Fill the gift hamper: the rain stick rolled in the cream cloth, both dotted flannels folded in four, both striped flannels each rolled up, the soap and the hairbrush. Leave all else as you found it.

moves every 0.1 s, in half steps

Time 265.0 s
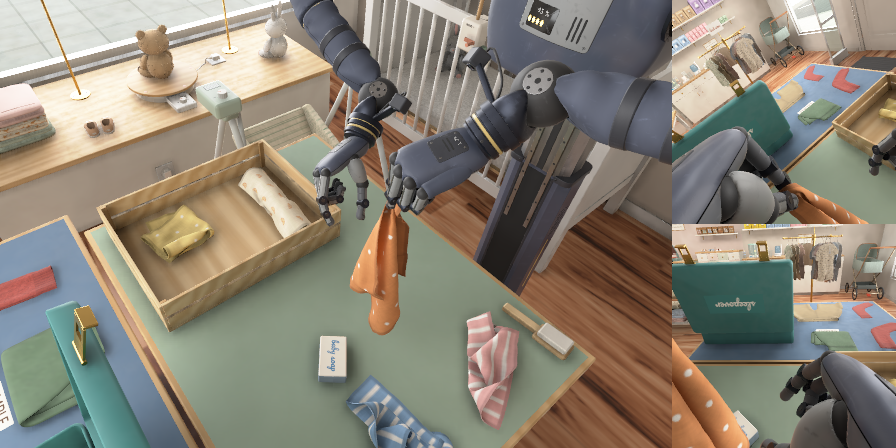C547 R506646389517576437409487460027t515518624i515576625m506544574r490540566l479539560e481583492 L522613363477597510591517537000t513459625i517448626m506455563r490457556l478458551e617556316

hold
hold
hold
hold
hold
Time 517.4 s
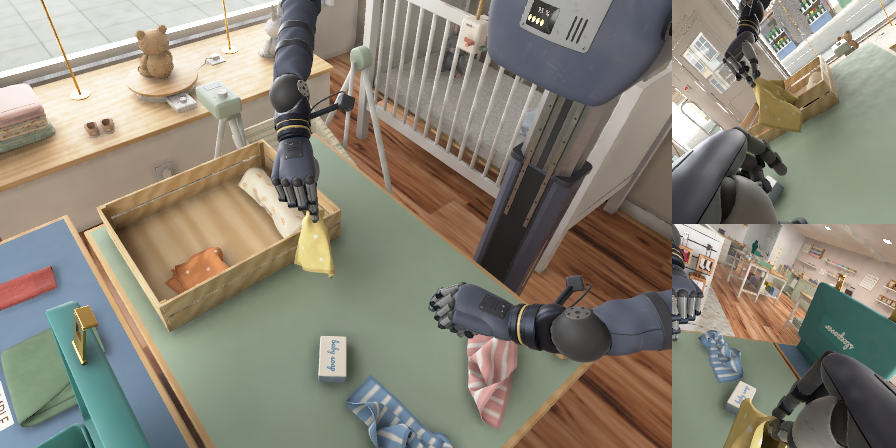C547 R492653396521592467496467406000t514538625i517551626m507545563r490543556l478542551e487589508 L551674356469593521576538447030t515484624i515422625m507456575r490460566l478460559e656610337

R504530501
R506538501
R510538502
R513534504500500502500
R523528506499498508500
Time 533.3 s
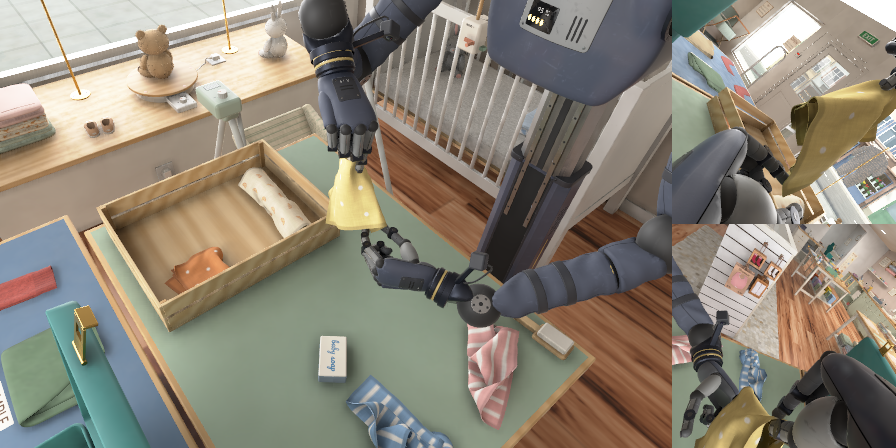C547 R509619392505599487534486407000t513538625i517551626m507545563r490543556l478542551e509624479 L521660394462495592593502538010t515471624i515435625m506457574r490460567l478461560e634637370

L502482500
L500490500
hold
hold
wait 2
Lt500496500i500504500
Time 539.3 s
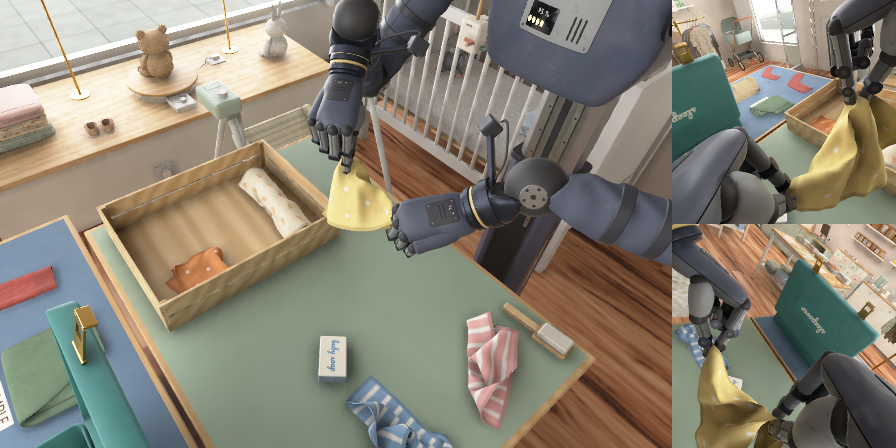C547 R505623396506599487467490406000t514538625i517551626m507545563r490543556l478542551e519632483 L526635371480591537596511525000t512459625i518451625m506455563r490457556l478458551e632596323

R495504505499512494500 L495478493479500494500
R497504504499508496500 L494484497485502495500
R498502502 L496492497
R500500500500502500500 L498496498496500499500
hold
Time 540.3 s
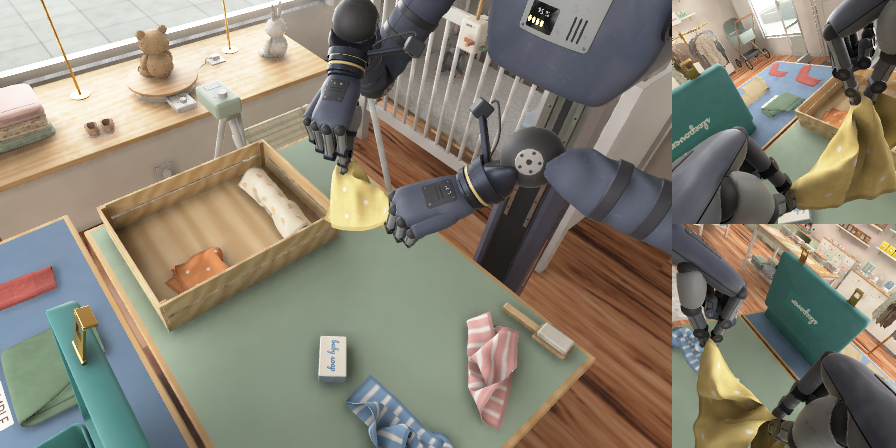C547 R504624397510598484459489410000t514538625i517552626m507544564r490542557l478542551e522633485 L525631369484596523597511523000t512459625i518451625m506455563r490457556l478458551e627593322

R485502516488508486500t501484499i498521500m500498508r500497507l501498507 L494476497479502494500
R483504519485512483500t501482500i498521500m500500506r500499507l501499506 L492472497473502493500
R483506519481514481500t500490500i499511500m500500505l500499504 L492468497471502493500
R483508519479514478500i500502500r500500502l500500502 L492470497471500493500
R485510518481514479500r500500501l500500501 L492472497473500493500
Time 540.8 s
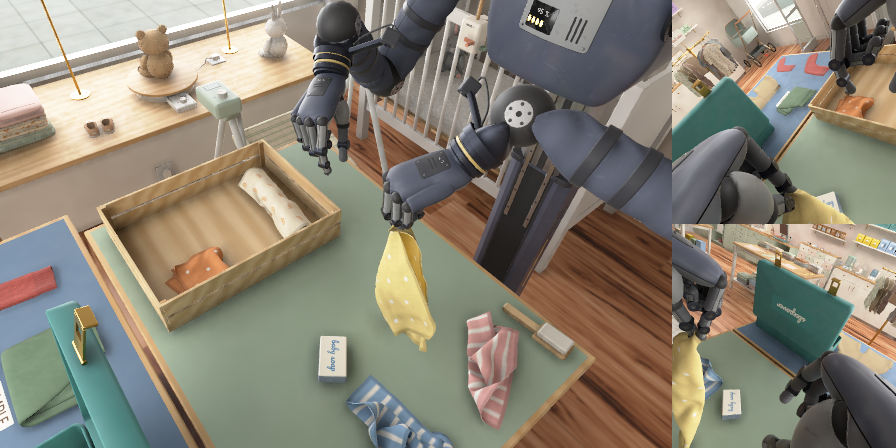C547 R500625401523592468447484416021t515522624i515572625m507544574r490540565l479539559e529636492 L523624367489599500597510520000t510458624i518451625m506455563r490457556l478458551e617588322

R487512516481514481500 L492476499475502494500
R490514514481514481500 L494478499477502494500
R491516515481516479500 L494482499481500495500
R492518513479516478500 L496484501483500495500e467476505
R492522511479514478500 L496484499483500495500
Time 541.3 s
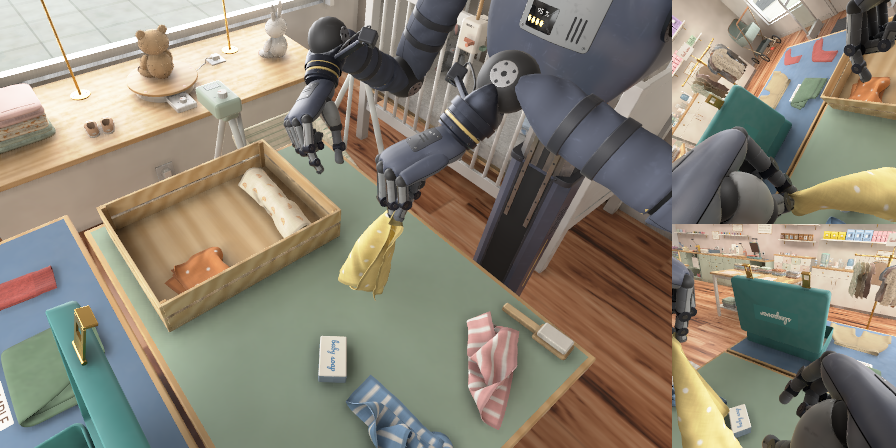C547 R498629404534579449433482428021t515522624i515572626m507544574r490540566l479539560e542639497 L522619366495598481598509517000t510458624i518452625m506455563r490457556l478458551e607583323

R494526511481514479500 L494484499483500495500
R494530511481514479500e543502521 L494486501485500495500
R494532509481514481500e538498529 L495486503487500496500
R494536509481514481500e538498527 L495488503487500496500
R496538510479514478500e536498526 L493488503486500498500
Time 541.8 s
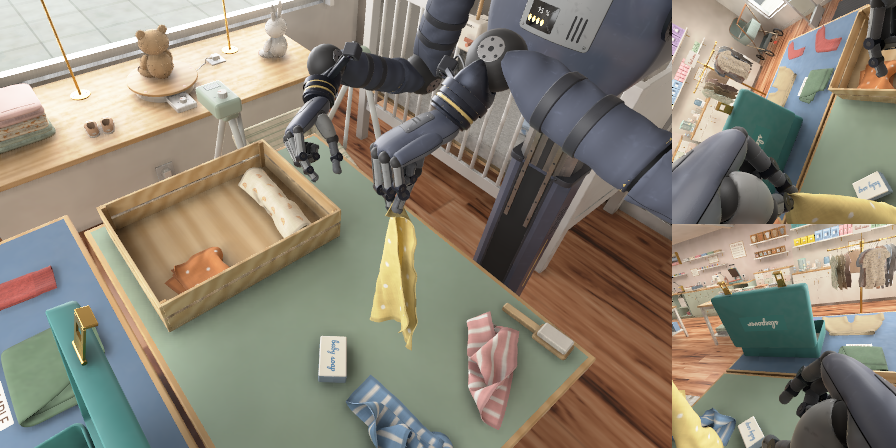C547 R496636406540561432422484440021t515522624i515572626m507544574r490540566l479539560e553639502 L521615365499594467598507516000t509458624i518452625m506455563r490457556l478458551e599579324

R497542508479516478500e535496524 L495490503488502498500
R497546506481516479500e534496518 L495492503490500498500
R499546506481514481500e528496517 L495494505494500497500
R501544504483512481500e517494521 L495496505496500497500
R499538504486510484500e509494520 L495496503496500499500
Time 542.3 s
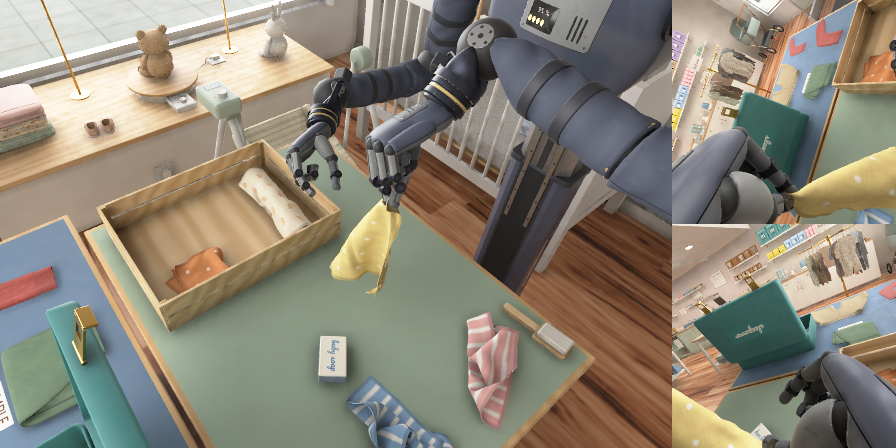C547 R496646407540542418413490452021t515522624i515572626m507544574r490540566l479539560e560638508 L520613366500592461599506515000t509458624i518452625m506455563r490457556l478458551e595577326

R500528502490510488500e506496513 L497498504
R502520502493506493500e505498509
R502510500e501500504
hold
hold
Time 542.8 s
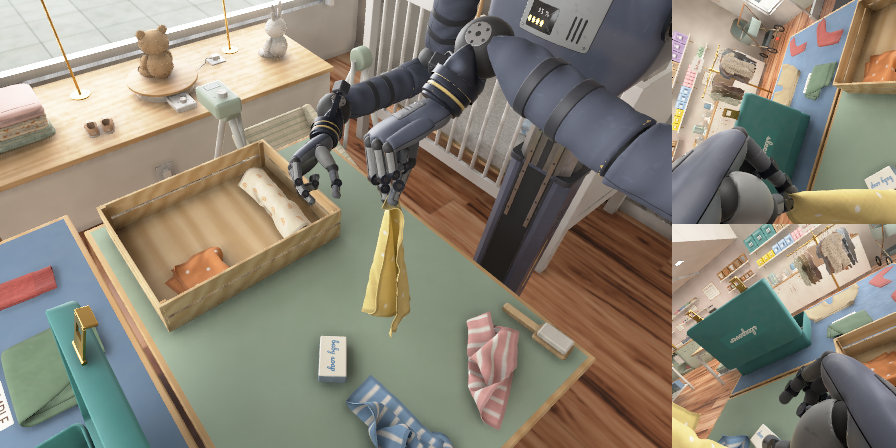C547 R496651407538533414410494458021t515522624i515572626m507544574r490540566l479539560e561638510 L519613366500591459599506515000t509458624i518452625m506455563r490457556l478458551e594576327

hold
hold
hold
hold
L500500500
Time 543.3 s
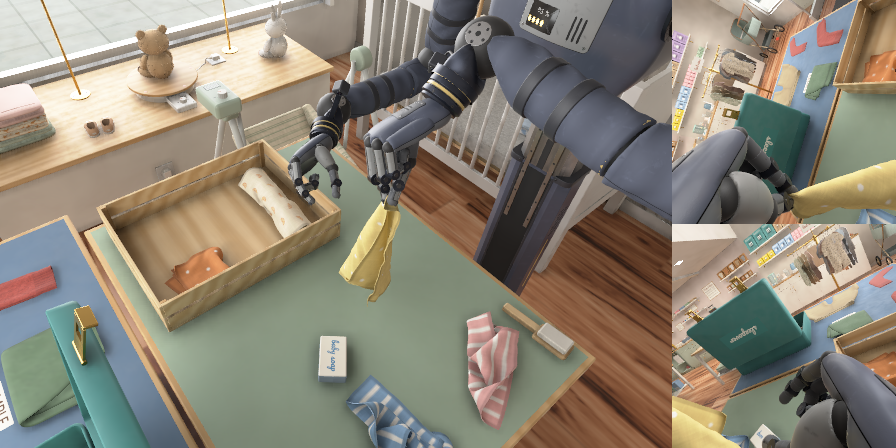C547 R496651407538533414410494458021t515522624i515572626m507544574r490540566l479539560e561638510 L519613366500591459599506515000t509458624i518452625m506455563r490457556l478458551e594576327

hold
hold
hold
hold
hold
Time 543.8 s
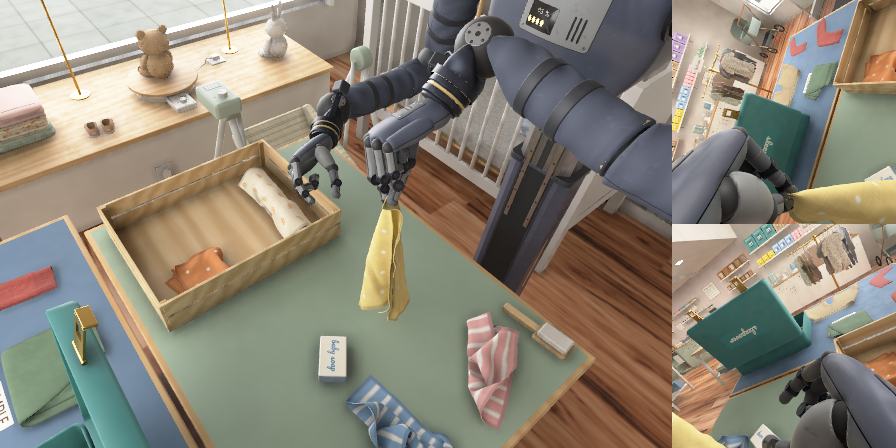C547 R496651407538533414410494458021t515522624i515572626m507544574r490540566l479539560e561638510 L519613366500591459599506515000t509458624i518452625m506455563r490457556l478458551e594576327

hold
hold
hold
hold
hold
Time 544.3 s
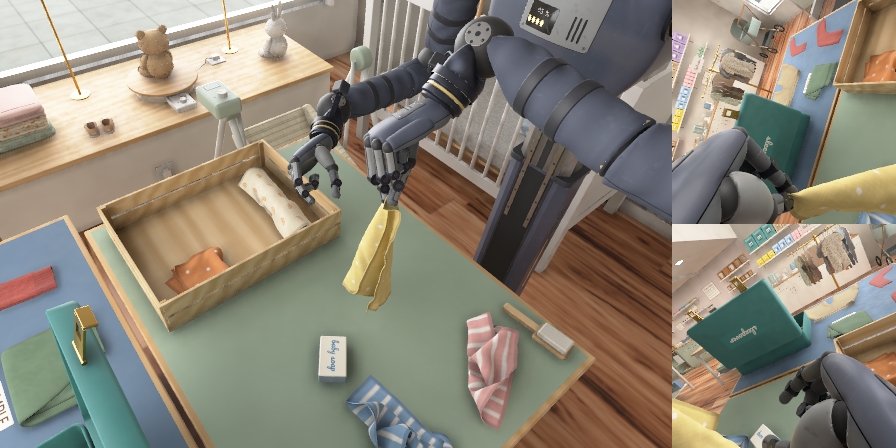C547 R496651407538533414410494458021t515522624i515572626m507544574r490540566l479539560e561638510 L519613366500591459599506515000t509458624i518452625m506455563r490457556l478458551e594576327

hold
hold
hold
hold
hold
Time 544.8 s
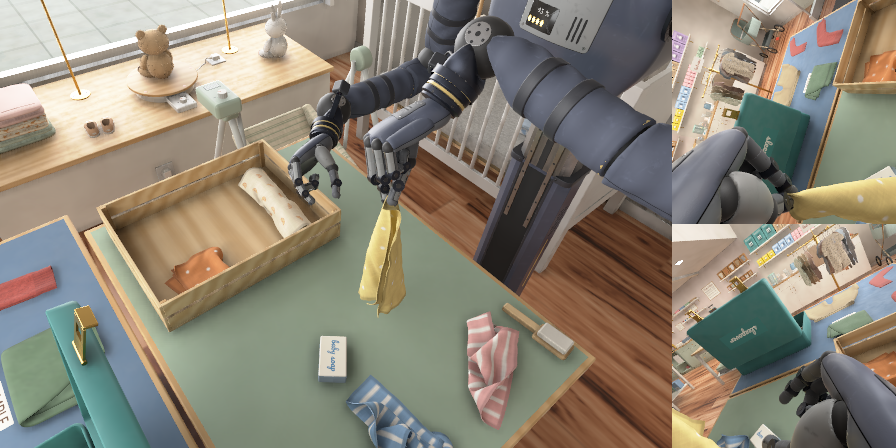C547 R496651407538533414410494458021t515522624i515572626m507544574r490540566l479539560e561638510 L519613366500591459599506515000t509458624i518452625m506455563r490457556l478458551e594576327

hold
hold
hold
hold
hold
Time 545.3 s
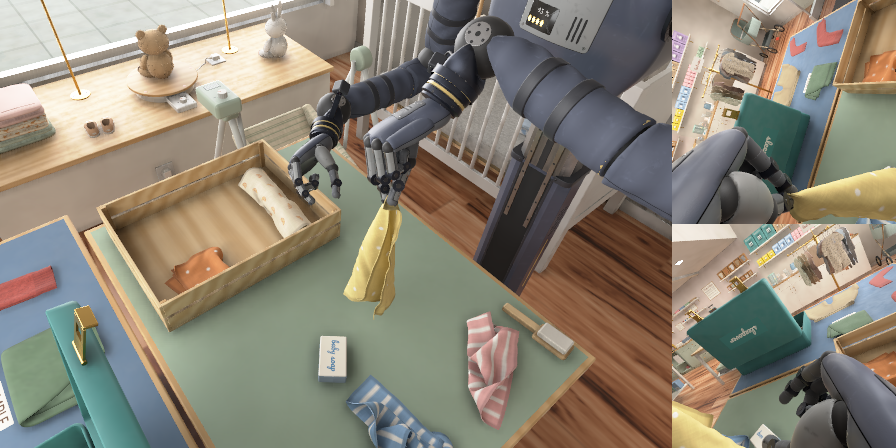C547 R496651407538533414410494458021t515522624i515572626m507544574r490540566l479539560e561638510 L519613366500591459599506515000t509458624i518452625m506455563r490457556l478458551e594576327

hold
hold
hold
hold
hold
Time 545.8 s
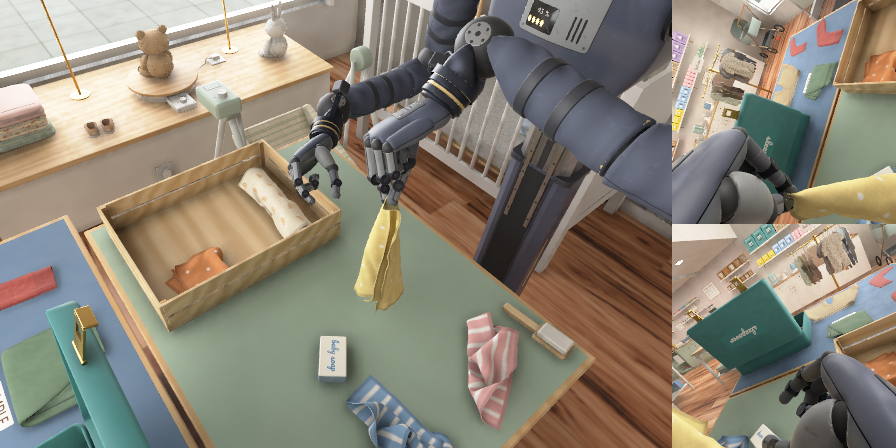C547 R496651407538533414410494458021t515522624i515572626m507544574r490540566l479539560e561638510 L519613366500591459599506515000t509458624i518452625m506455563r490457556l478458551e594576327

hold
hold
hold
hold
hold
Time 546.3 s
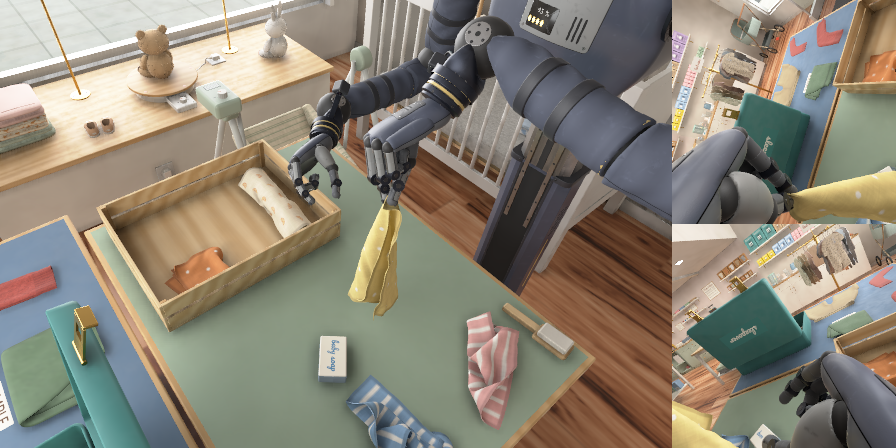C547 R496651407538533414410494458021t515522624i515572626m507544574r490540566l479539560e561638510 L519613366500591459599506515000t509458624i518452625m506455563r490457556l478458551e594576327

hold
hold
hold
hold
hold
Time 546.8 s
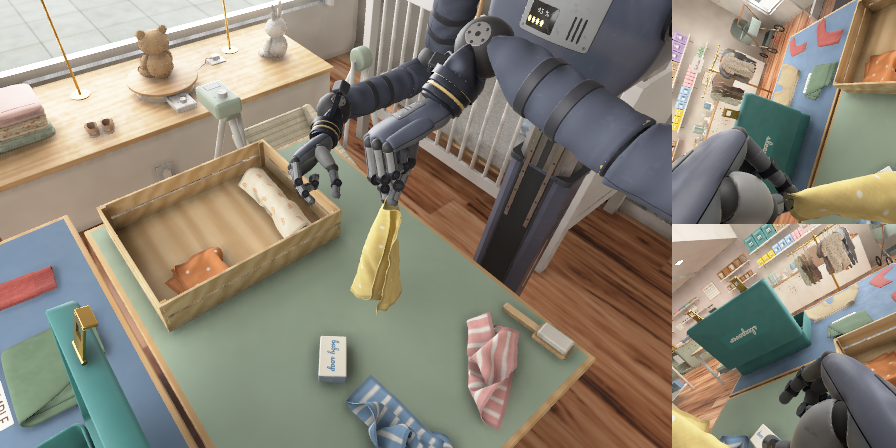C547 R496651407538533414410494458021t515522624i515572626m507544574r490540566l479539560e561638510 L519613366500591459599506515000t509458624i518452625m506455563r490457556l478458551e594576327

hold
hold
hold
hold
hold
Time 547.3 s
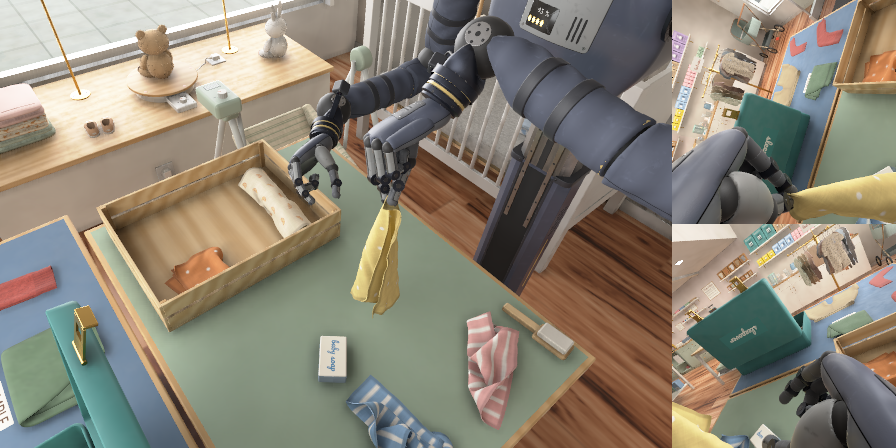C547 R496651407538533414410494458021t515522624i515572626m507544574r490540566l479539560e561638510 L519613366500591459599506515000t509458624i518452625m506455563r490457556l478458551e594576327

hold
hold
hold
hold
hold
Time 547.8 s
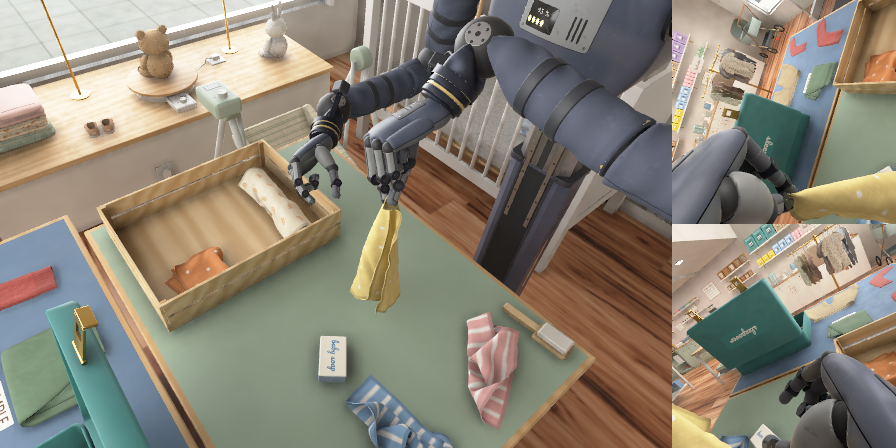C547 R496651407538533414410494458021t515522624i515572626m507544574r490540566l479539560e561638510 L519613366500591459599506515000t509458624i518452625m506455563r490457556l478458551e594576327

hold
hold
hold
hold
hold
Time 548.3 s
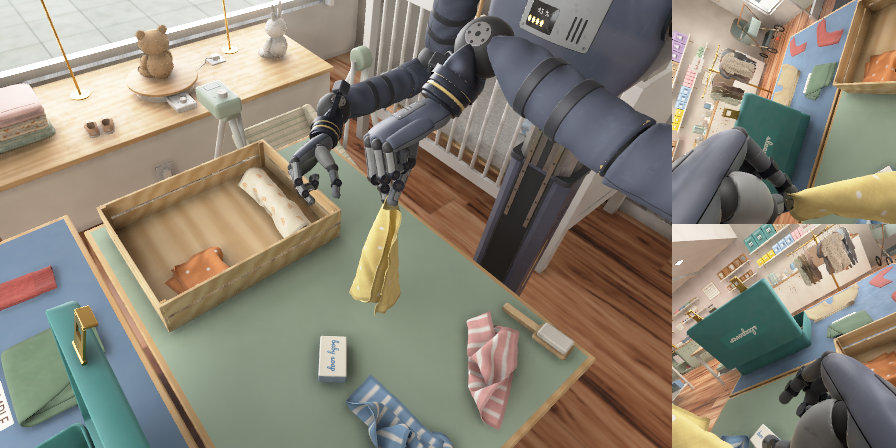C547 R496651407538533414410494458021t515522624i515572626m507544574r490540566l479539560e561638510 L519613366500591459599506515000t509458624i518452625m506455563r490457556l478458551e594576327

hold
hold
hold
hold
hold
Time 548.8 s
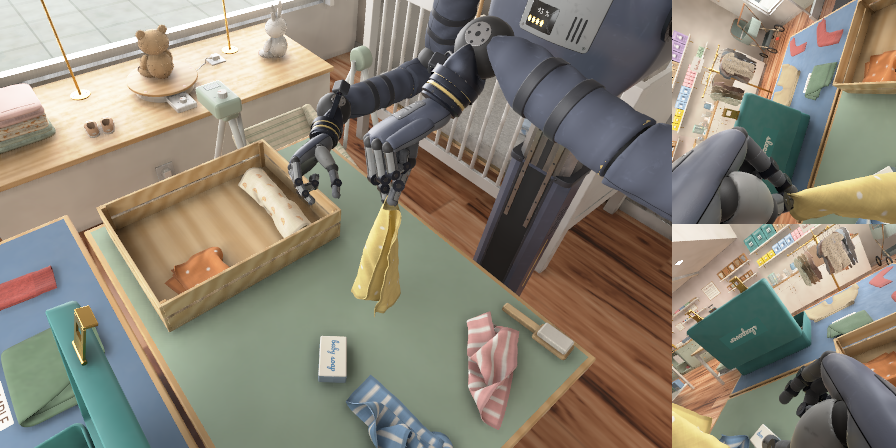C547 R496651407538533414410494458021t515522624i515572626m507544574r490540566l479539560e561638510 L519613366500591459599506515000t509458624i518452625m506455563r490457556l478458551e594576327

hold
hold
hold
hold
hold
